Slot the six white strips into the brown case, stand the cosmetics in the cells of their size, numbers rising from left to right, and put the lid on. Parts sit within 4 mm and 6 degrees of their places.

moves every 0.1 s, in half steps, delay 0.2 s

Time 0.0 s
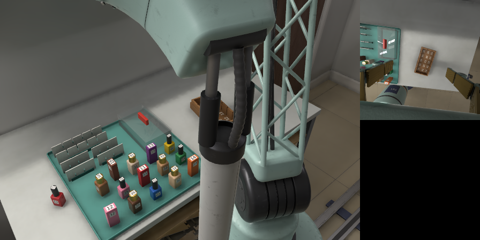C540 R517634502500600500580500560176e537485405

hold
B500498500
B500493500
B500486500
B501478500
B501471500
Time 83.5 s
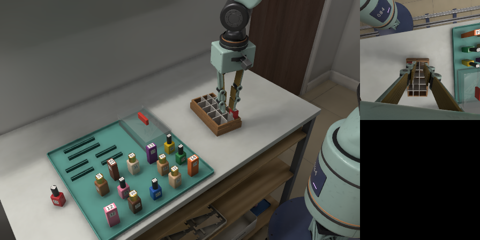C540 R536672477500600501405501468032e599488458

R410502403495538503500
R410502401495538503500
R410502403495538505500
R408502403495538505500
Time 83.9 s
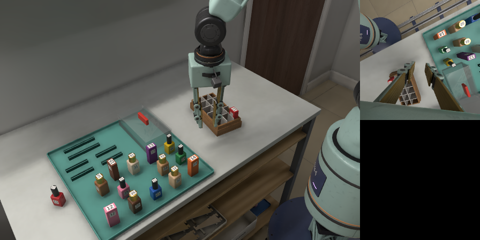C540 R517672456502600502400502496038e587492448

R408502403495538505500
R408502403495538503500
R410502403495538503500
R408502403495538505500
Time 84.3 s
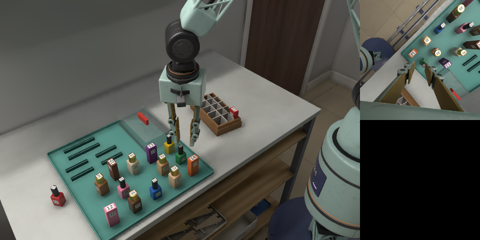C540 R497672434501600502403501526038e575497438

R408502401495538505500
R408502403495538503500
R410504403495538503500
R410506403497538505500
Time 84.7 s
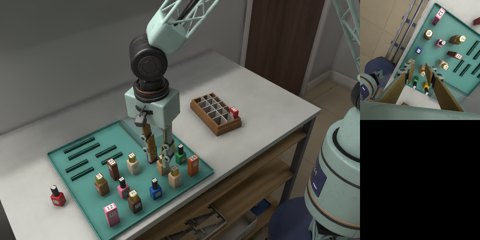C540 R477672413502600502415501553038e562505427

R410506403497538505500
R414510410497534503500
R424512423497530503500
R442514439497524505500
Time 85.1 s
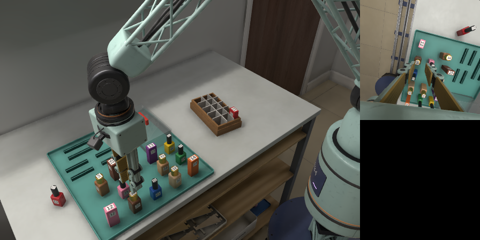C540 R460672395502600502431500573038e549515416

R462516460497516505500
R480514479497508505500
hold
hold
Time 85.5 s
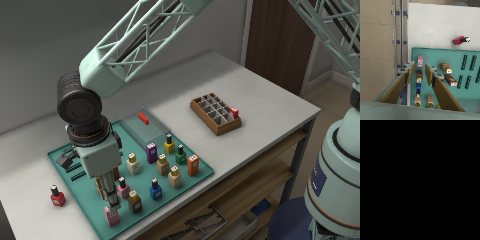C540 R447675381502600501446500584038e540525408

hold
hold
R498528500
R498550500500498500500
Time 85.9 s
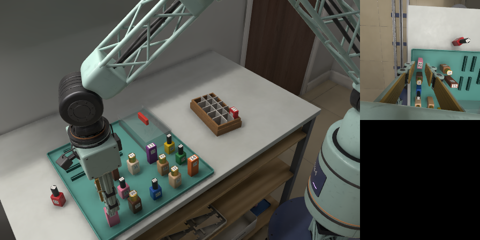C540 R447676380500600500447500585038e541525408

R498544500
R500516500500500500478
hold
hold
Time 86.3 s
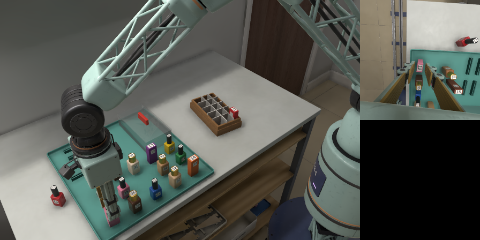C540 R446683380500600500446500584038e537528407

hold
hold
hold
R500496500
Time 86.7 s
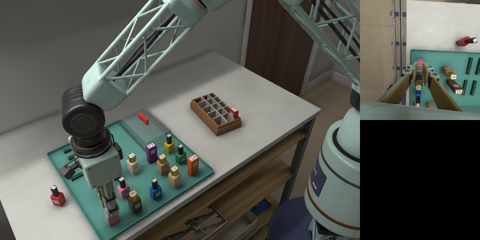C540 R446683380500600500446500584019e537528407

R502474500498500500495
R503446503496498499500
R513412515496494499500
R525396533497488497500
R550410561497478497500
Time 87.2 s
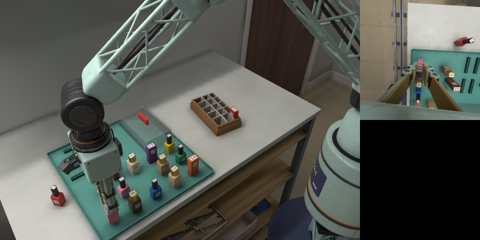C540 R447678380500600499446501584019e540525408

R569442584497470497500
R580474599499466498500
R584492606499464496500
R584502606499462494500
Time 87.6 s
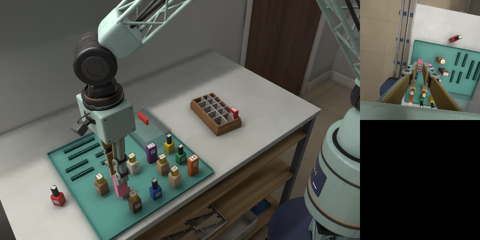C540 R454660390500600497435502576019e554511419

R586500606499462496500
R587500604501462496500
R587500604500462498500
R584502606501462496500
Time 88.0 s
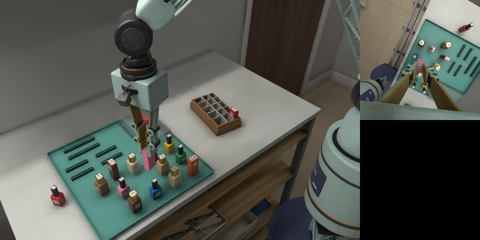C540 R475658416501600493415505552019e567501432

R586500608501462496500
R586502606501462496500
R587502604500462498500
R586502606500460498500
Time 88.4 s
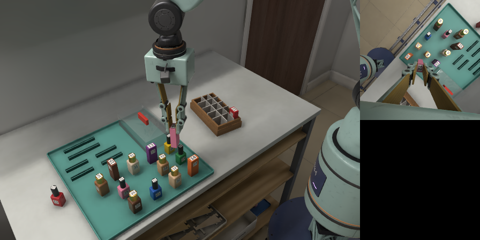C540 R493658439502600491403504526019e579495443

R586500606500462498500
R586502606500462498500
R586502606500462498500
R586504606500462498500
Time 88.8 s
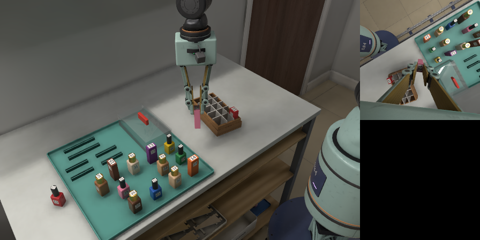C540 R512658462503599489400502497019e591490454

R585506604500462498500
R577510594502466499500
R564512579505472497500
R545516554505480497500
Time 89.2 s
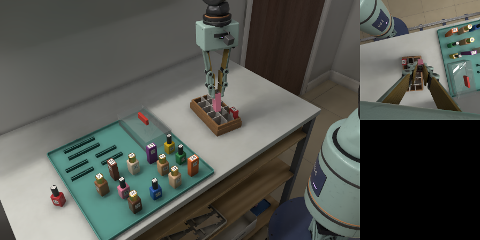C540 R530659485503599486405499468019e600488463

R525518533505486497500
R510512517
hold
hold
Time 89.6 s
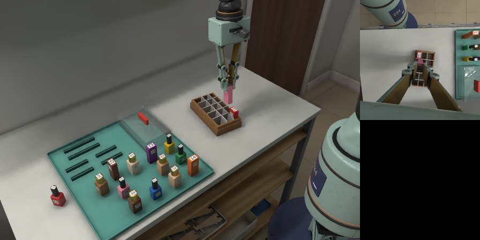C540 R541662498505599487411498454019e603488469

R500520500
R502538500
R502540500
R504528499
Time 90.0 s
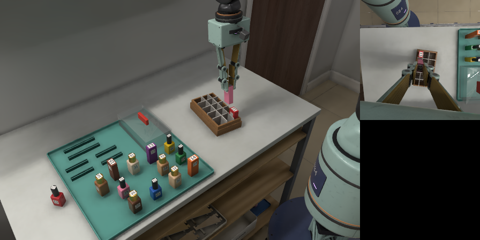C540 R541663499506599489412500453019e601489469

R502518499
R500510500
R497506503
R495506505
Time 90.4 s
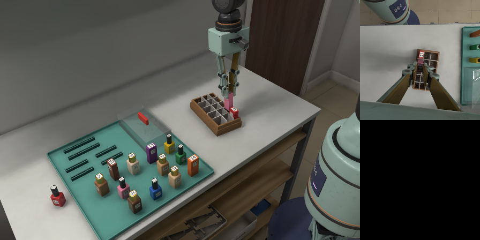C540 R542670499506599488412500453019e596491472

R496508501502500500500
R497512495505500503500
R505520489513500507500
R509530486517500508500
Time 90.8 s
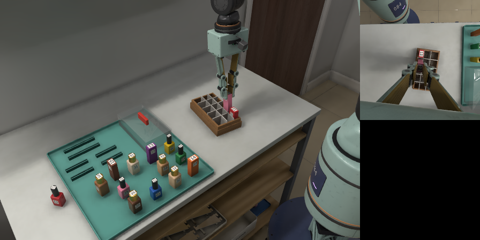C540 R541672499506599489412500453019e595492473

R507536489513500507500
R503538495507500504500
R502532499503500503500
R500524500
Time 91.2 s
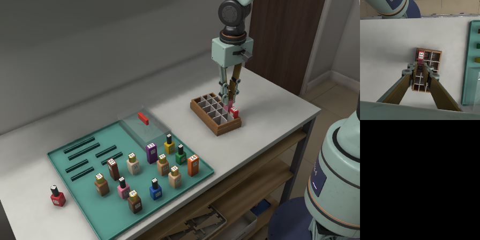C540 R542678497501600499412500453019e594492470

R500512500
hold
hold
R500504500500500500510
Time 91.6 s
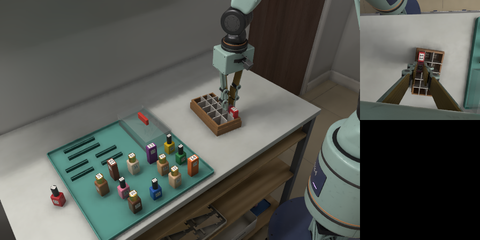C540 R542683497500600500412500453019e590493472

R500504500500500500508
hold
R500502500
R500484500
R500456500
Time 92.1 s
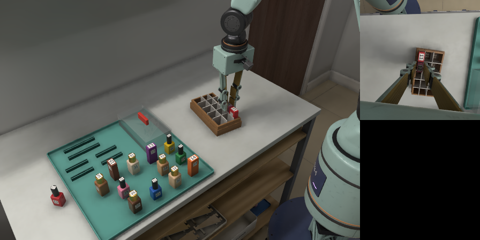C540 R542684497500600500412500453027e589494472

R494444492500504500500
R479450483500512500500
R454470467499526498511
R427488444499542498500
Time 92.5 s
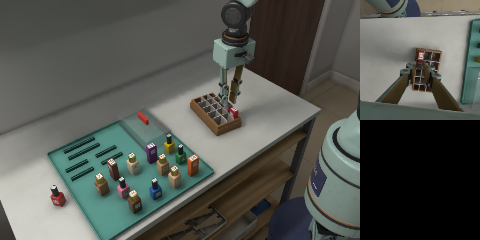C540 R542676496499600500411499454027e596490468

R406500429500552500500
R401502424500556502500
R399500421497558503500
R397502421495558503500
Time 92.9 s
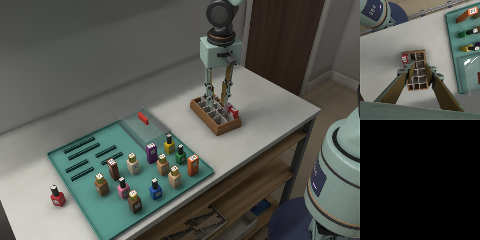C540 R530672487501600501403501476038e591491461

R397502421495558503500
R395502420497560503500
R394504418497560505500
R392506417497560505500
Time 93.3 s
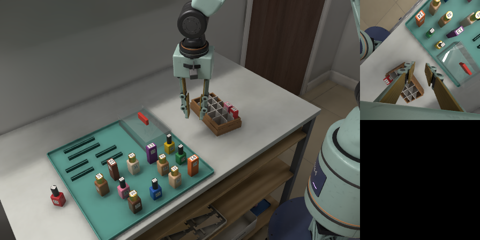C540 R506672468502600502403501525038e578496453

R397508421497558505500
R410510428497552503500
R425512442497544505500
R447516461497530505500
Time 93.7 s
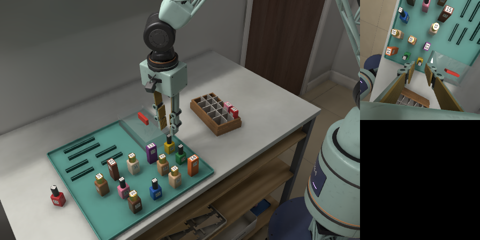C540 R483673450502600502424500565038e564503445

R471514477497516505500
R486508489
R499504498497502503500
R501502502498500501500
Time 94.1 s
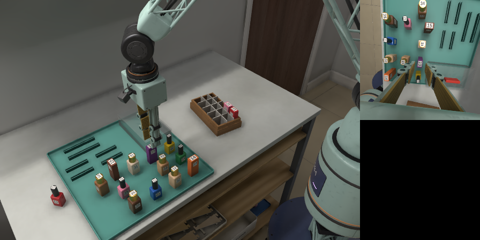C540 R472675441502600502441500581038e555509440

hold
hold
R500526500
R500550498500498500500
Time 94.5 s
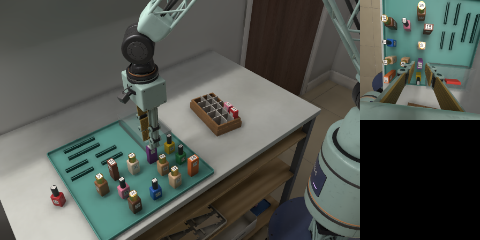C540 R471676441500600500443500582038e555509440

R498544500
R500516500500500502478
hold
hold
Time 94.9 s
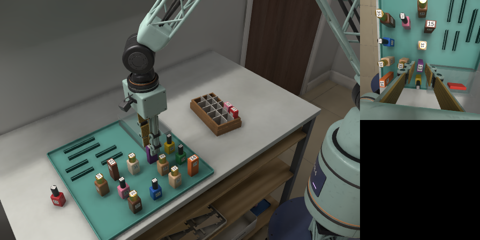C540 R471683440501600500442500581038e551512440

hold
hold
hold
R500496500
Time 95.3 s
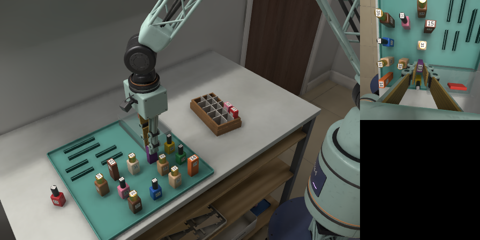C540 R471683441500600500442500582020e551512441

R500474500499500498495
R503444503497498497500
R515410514495490497500
R530394530495480497500
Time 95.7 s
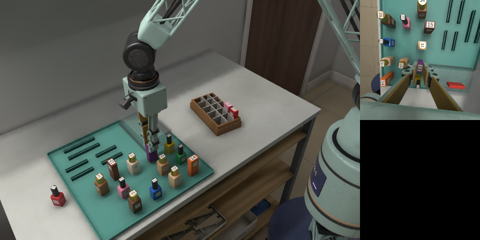C540 R471680441501600499442501582019e552511441

R557412556494466499500
R578444580494452499500
R589474593494444499500
R593492594497444497500
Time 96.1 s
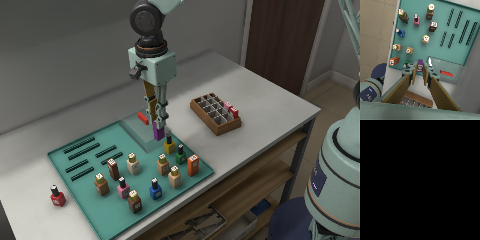C540 R478661447501600496430503571019e567501445

R592502591499444496500
R592502589499444498500
R590502589499444498500
R590502589499446498500
